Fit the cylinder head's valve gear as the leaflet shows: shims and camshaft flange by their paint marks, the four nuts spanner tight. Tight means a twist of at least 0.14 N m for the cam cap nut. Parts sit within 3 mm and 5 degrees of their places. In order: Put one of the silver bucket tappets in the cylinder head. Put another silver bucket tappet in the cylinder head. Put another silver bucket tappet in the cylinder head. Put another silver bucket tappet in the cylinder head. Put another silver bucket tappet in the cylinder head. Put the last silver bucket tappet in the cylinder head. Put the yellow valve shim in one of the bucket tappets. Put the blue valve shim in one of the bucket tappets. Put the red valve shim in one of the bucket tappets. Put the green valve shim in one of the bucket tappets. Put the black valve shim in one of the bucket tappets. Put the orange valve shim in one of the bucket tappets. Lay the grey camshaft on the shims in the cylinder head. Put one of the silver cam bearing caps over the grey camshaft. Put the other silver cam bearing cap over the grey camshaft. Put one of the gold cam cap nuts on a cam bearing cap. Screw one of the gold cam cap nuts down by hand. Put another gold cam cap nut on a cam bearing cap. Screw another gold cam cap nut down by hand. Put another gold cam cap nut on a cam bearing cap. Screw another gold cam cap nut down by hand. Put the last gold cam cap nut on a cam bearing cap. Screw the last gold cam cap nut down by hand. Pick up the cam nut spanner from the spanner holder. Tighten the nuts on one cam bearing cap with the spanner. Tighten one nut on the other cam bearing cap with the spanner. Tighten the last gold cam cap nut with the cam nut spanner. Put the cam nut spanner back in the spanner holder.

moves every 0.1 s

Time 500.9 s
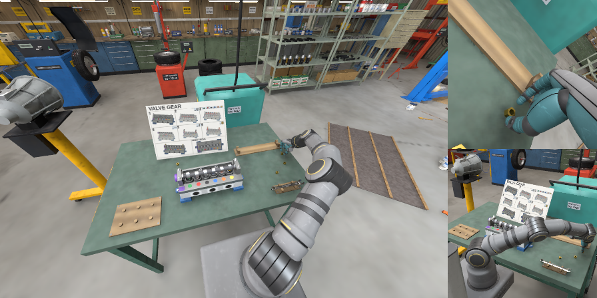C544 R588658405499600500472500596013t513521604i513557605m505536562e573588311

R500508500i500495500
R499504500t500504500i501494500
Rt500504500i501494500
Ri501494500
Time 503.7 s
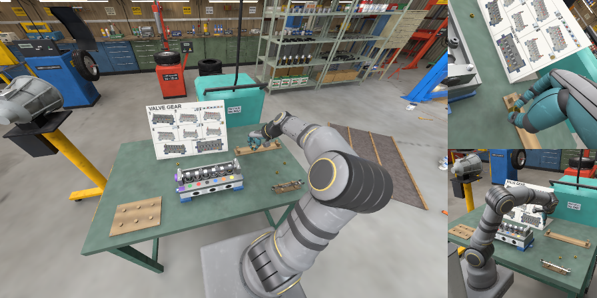C544 R532623376500600500433500574003t513528604i514548605m505538553e550554285

R439499468500488500500e469488481
R448501473500490501500e469490484
R462504480500493501500
R475506487499495501500
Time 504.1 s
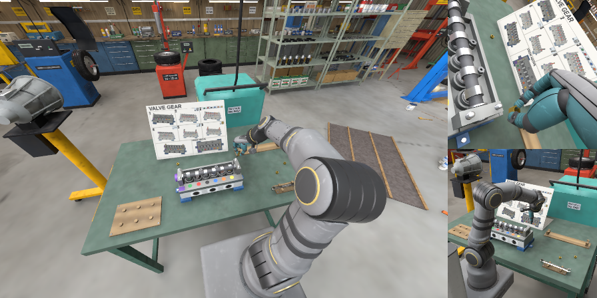C544 R517623369500600501426500567003t513528604i514548605m505538553e541551280

R487505493
R494503497
hold
hold
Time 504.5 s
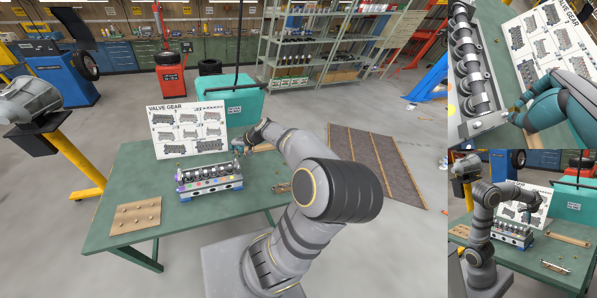C544 R514624367500600500424500565003t513528604i514548605m505538553e539550279

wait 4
R501500501
R501500502
hold
hold
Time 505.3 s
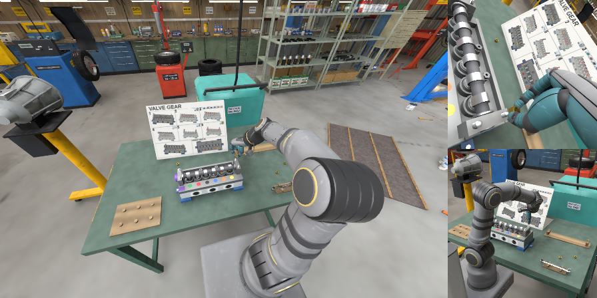C544 R514624367500600500424500565003t513528604i514548605m505538553e540551279

hold
hold
R500504500501501500500
R500509500501503501500
R500511500
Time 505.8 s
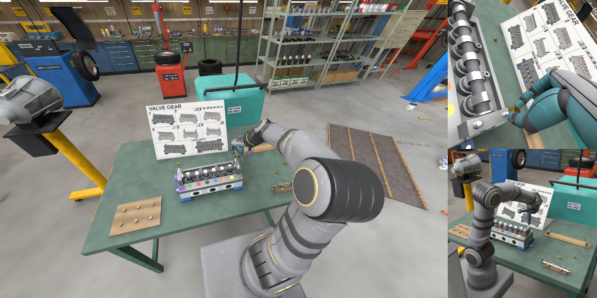C544 R514625367500600500425499566003t513528604i514548605m505538553e540551279

R500511500
R500509500
R500508501500504500500
R500505501500521500500
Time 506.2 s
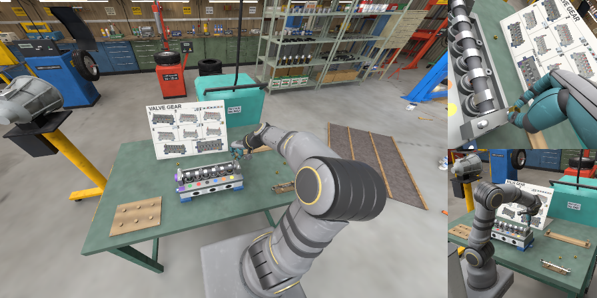C544 R514629367499600501427499568003t513528604i514548605m505538553e541551280

R500503501500542500500
R500502500500560500500
R500502501500570500500
R501501501500574500500
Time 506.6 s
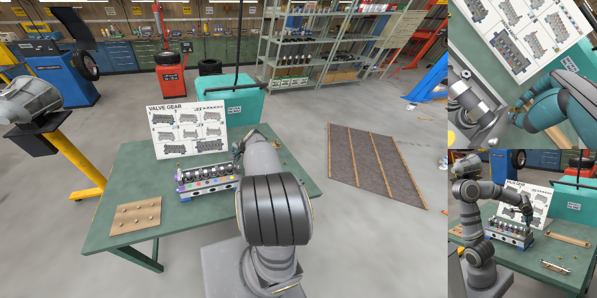C544 R514629367499600500477499597002t512528604i514548605m505538553e516551272

R502500501501573500500t503509497i501490497
R501501501501556499500t501504499i500496499e405566491
R501501501501535499500t500499500i500501500
Rt500499500
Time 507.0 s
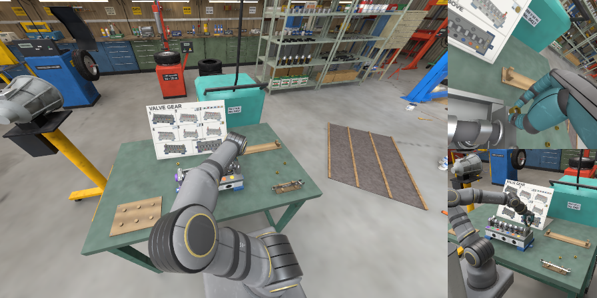C544 R514629367500600502533499594005t511527604i513550605m505538553e485568268

Rt501499500i500502500
Rt501499500
R502500501
R508500498
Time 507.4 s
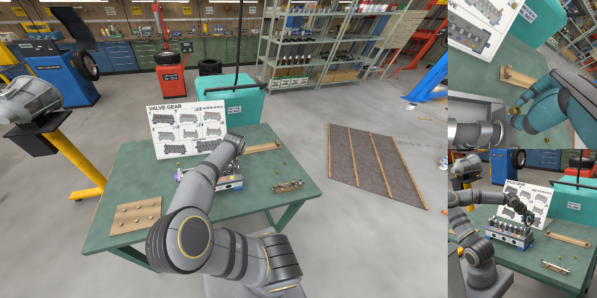C544 R514629367500600502535498594007t512525604i513551605m505538553e482571268

R515499495498499500500
R515499494
Ri500502500m500500502
R505500498m500499506
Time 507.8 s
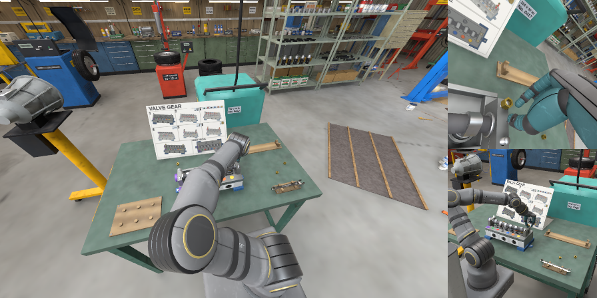C544 R518629366500600500535500594007t512525604i513552605m505538553e484569268

R502500500m500499504
Rt500499501i499501500m500498504
Rm500499503
R500500502m500499503
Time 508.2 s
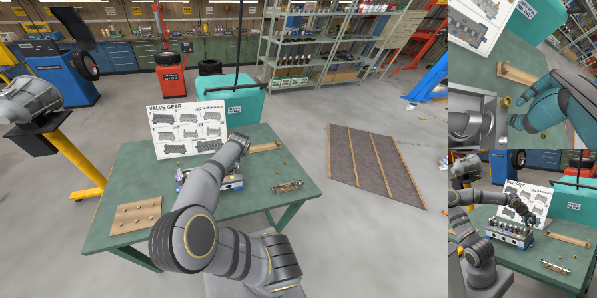C544 R518629366500600500535500594008t512525605i513554605m505536559e484568268

R498500509m500500502
R495500516m500500502
R488500517
R480500512m500501501e490511505
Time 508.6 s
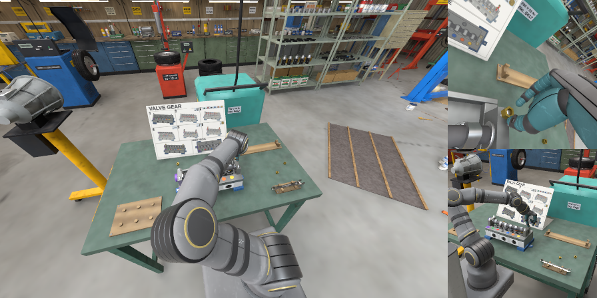C544 R516629369500600500535500594010t509522605i513554605m506535561e484569271

R478500499m500501501
R480500488t506503500
R493501481t508506499
R508500479t503503499
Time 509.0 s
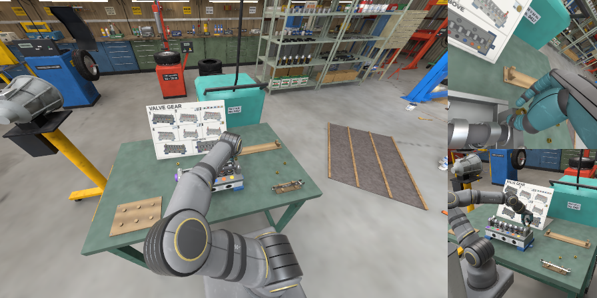C544 R511629366500600500535500594008t513525604i513554605m506536562e481572268

R520500488
R525500500t499499500
R521501512i500494499
R509500521500501500500i500494499
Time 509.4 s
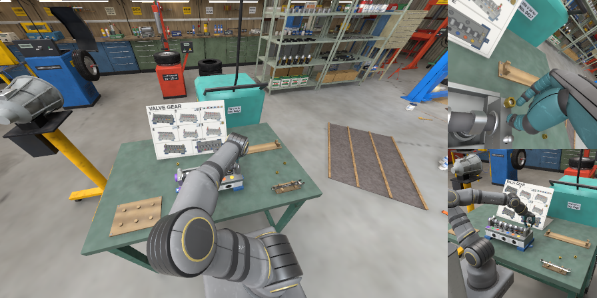C544 R517629366500600500535500594008t513525604i513554605m506536562e484569267

R493500521i500499499
R482500514i501500500
R478500500i500501500
R480500488t505505500e490510481
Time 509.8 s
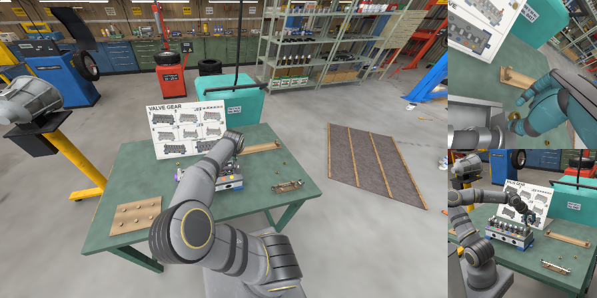C544 R514629370500600500535500594013t508519605i513554605m506536562e483570271

R493500481t507507500e495506478
R508500479t503503500
R520500488t500501500
R525501500t499499500
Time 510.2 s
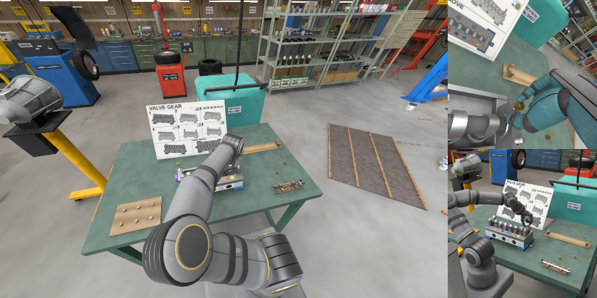C544 R514629364500600501535499594011t513525605i513560606m506536562e483571265

R521501512i499493499
R509500521i500493499
R493500521i500498500
R482500514
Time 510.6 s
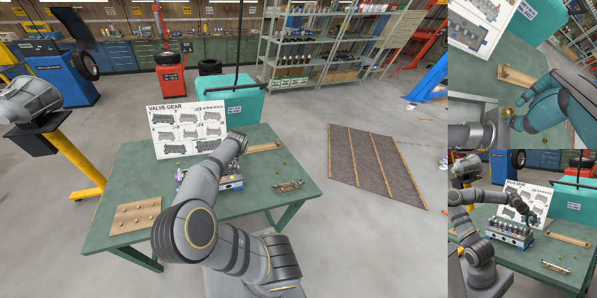C544 R516629369500600500535500594011t510521605i513553605m506536562e484569271

R478500500i500501500
R480500488t505505499
R493500481t507507499e495505478
R508500479t502503499
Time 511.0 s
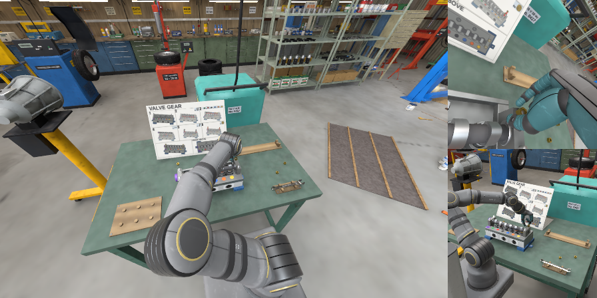C544 R511629366500600500535500594008t514525604i513554605m506536562e482571267

R520500488
R525500500t499499501
R522501512t499499501i499494499
R509500521i500494499
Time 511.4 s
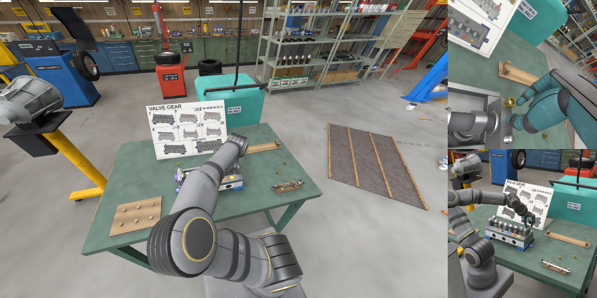C544 R517630366500600500535500594009t513524605i513555605m506536562e484569267

R492500521i500498500
R481500514
R478500499i500501500
R480500488t505505499
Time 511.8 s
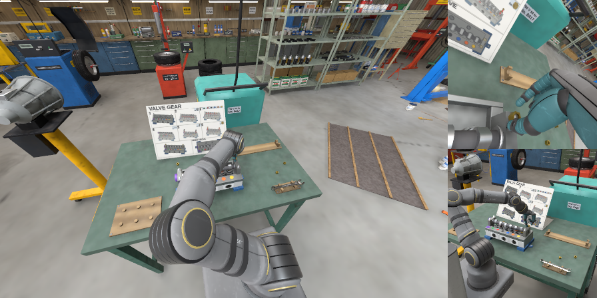C544 R513630370501600500535500594013t507519605i513554605m506536562e483570271

R493500481t507507499e496505478
R508500479t503503499e501500481
R520500488t501500500e506494494
R525500500t499499500e509490508
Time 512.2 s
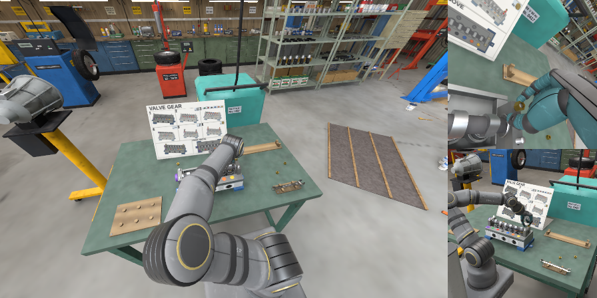C544 R514629364500600501535499594011t514525604i513560606m506536562e483570265

R522501512i499494499e508491519
R509500521i500493499e504496524
R493500521i500498500e498503518
R481500514e493508507
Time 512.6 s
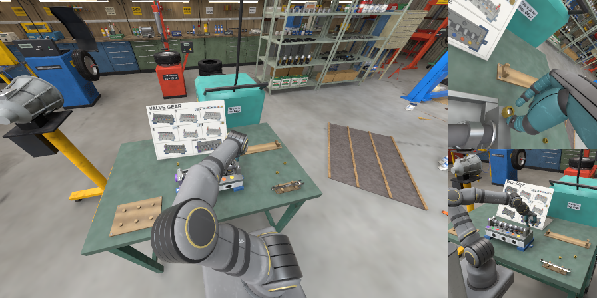C544 R517630369500600500535500594009t512523604i513553605m506536562e484569271

R478500500i500501500e491509493
R480500488t505504500e492508481
R493500481t507506500e497504478
R508500479t503503500
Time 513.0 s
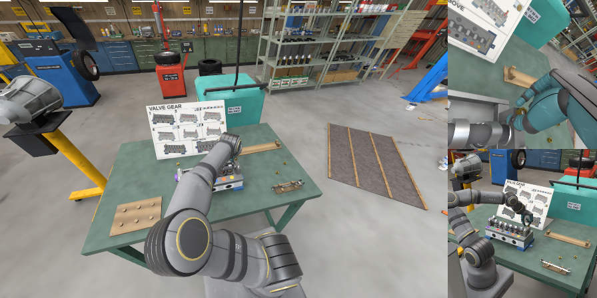C544 R511630366501600500535500594008t513525605i513554605m506536562e482571267

R520500488t500501500
R525500500
R522501512i499494499
R509500521i499493499
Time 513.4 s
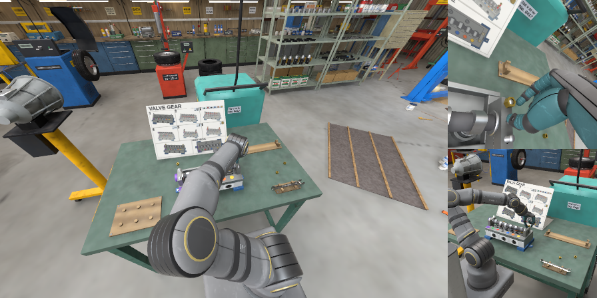C544 R517630365500600500535500594009t513525605i513556605m506536562e484568267

R492500521i500498500
R481500514
R478500500i500501500
R480500488
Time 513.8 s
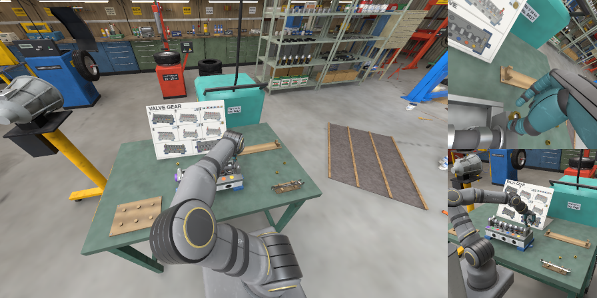C544 R512630369500600500535500594012t510521605i513554605m506536562e484569271

R493500481t507506499e495505478
R508500479t503503499
R520500488t500501500
R525500500t499499500
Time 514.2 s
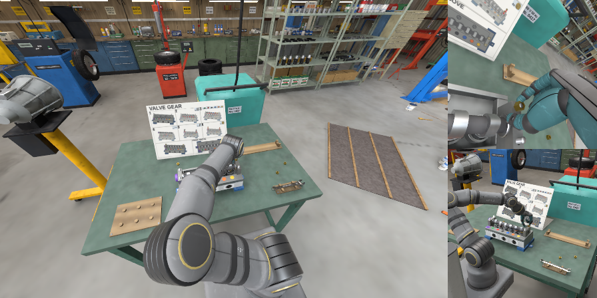C544 R514630364500600501535499594011t513525604i513560606m506536562e484570265

R522501512i499494499
R509500521i500493499
R492500521i500498499
R481500514
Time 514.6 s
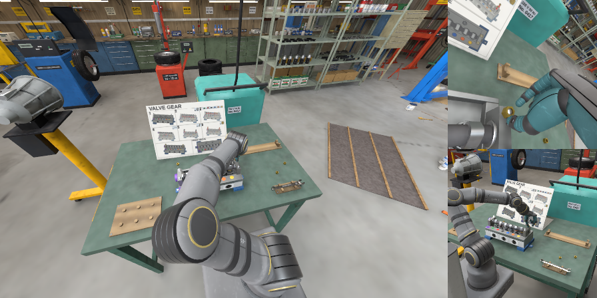C544 R516630369500600500535500594011t510522605i513553605m506536562e485568271

R478500500i500501500
R481500488t505504500
R494500481t506506500e496505478
R509500479t502503500
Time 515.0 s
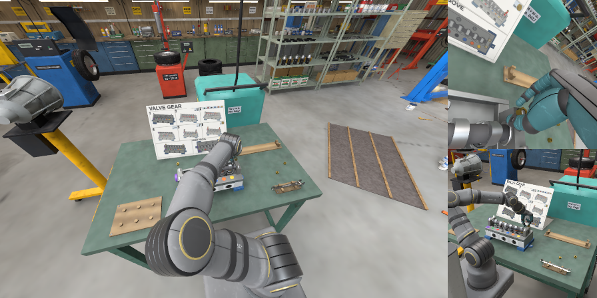C544 R511630366500600500535500594008t513525605i513554605m506536562e483570267

R520500488t500501500
R525500499
R523500503i499493499
R514500505i500494499
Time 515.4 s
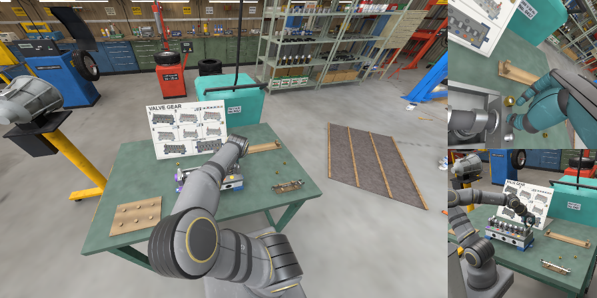C544 R517630365500600500535500594008t513525605i513554605m506536562e485568267

Ri500498500
Ri500501500
Ri500501500
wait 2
R498500509
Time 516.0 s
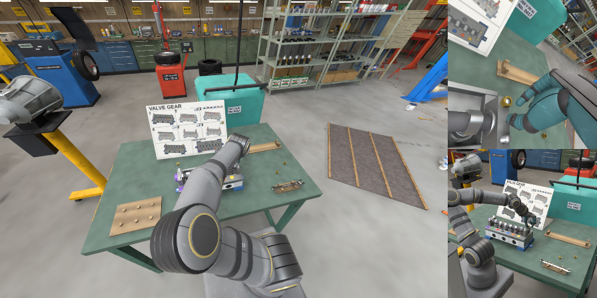C544 R518630365500600500535500594008t513525605i513554605m506536562e486567268

R495500517
R487500519
R480500513
R478500499
